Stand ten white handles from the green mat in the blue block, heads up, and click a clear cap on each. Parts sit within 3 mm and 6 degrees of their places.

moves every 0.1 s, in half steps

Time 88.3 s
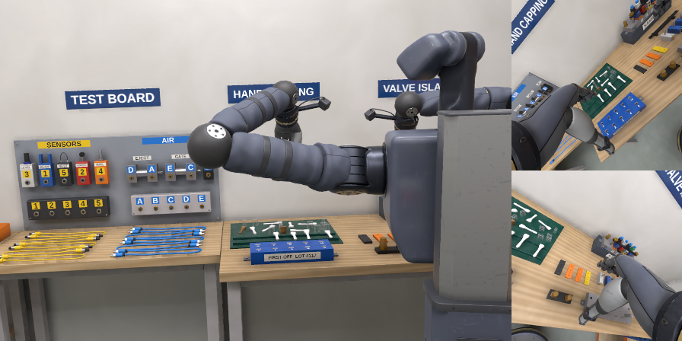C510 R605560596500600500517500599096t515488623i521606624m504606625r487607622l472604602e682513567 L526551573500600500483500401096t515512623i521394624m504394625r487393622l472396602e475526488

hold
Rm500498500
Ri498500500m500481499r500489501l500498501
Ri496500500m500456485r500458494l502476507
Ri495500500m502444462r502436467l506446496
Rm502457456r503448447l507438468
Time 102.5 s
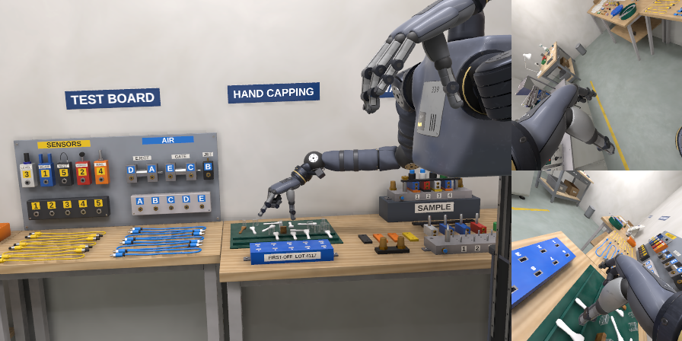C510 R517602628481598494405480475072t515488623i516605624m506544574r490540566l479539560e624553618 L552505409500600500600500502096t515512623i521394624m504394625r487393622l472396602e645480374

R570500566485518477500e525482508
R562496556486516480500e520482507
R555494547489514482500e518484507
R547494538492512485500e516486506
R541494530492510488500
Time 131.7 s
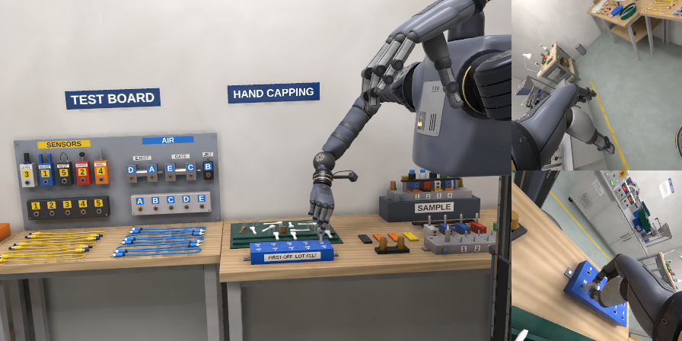C510 R548607600476597498503499400002t515535624i516559626m507545563r490543556l478542551e605500640 L552505409500600500600500502096t515512623i521394624m504394625r487393622l472396602e645481374

Rt500497500i500503500
Rt500496500i499504500
Rt500491500i499509500m500499504r500498504l500498503
hold
Rm500499508r500498507l501498506
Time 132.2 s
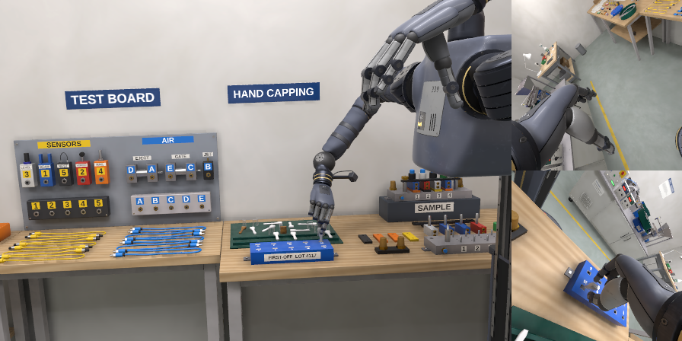C510 R548607601476597498503499400014t515526624i515567626m507544566r490542558l478540553e605500640 L552505409500600500600500502096t515512623i521394624m504394625r487393622l472396602e645481374

Rm500500505r500500504l500500504
Rm500501504r500500504l501500503
Rm500500502l500500502
Rm500500502r500500502
R500496500m500500502r500500502l500500502
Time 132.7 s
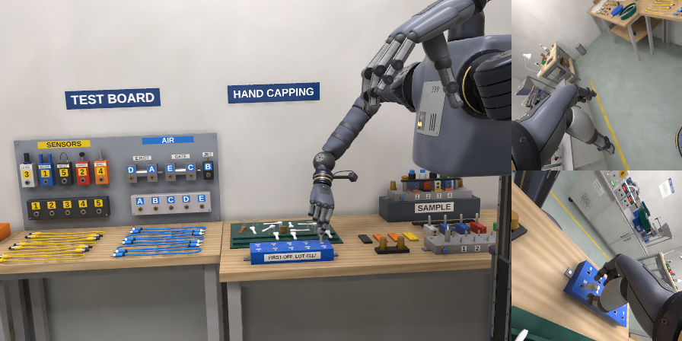C510 R548607600476597498503499400017t515524624i515569626m507544572r490541564l478540558e605500640 L552505409500600500600500502096t515512623i521394624m504394625r487393622l472396602e645481374

R500490500m500500502
R500478500r500499501
R500468500m499500502r500499501l501499501
R491468511497508497500
R479476524494518495500
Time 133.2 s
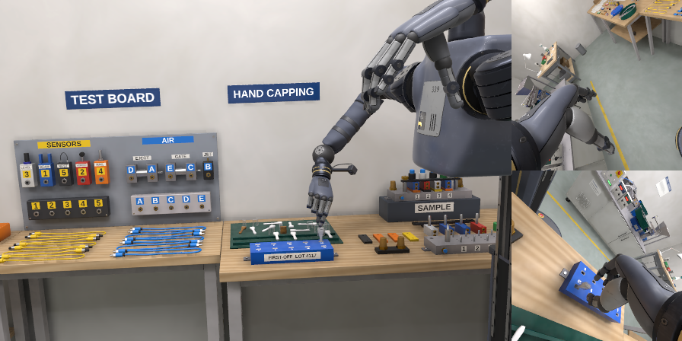C510 R547600602477597498499497400017t515524624i515569626m506544574r490540566l479539560e607497640 L552505409500600500600500502096t515512623i521394624m504394625r487393622l472396602e645481374

R466490542494526492500
R455504556492532491500
R444512568491536489500
R439514577489536488500
R437514580491536489500
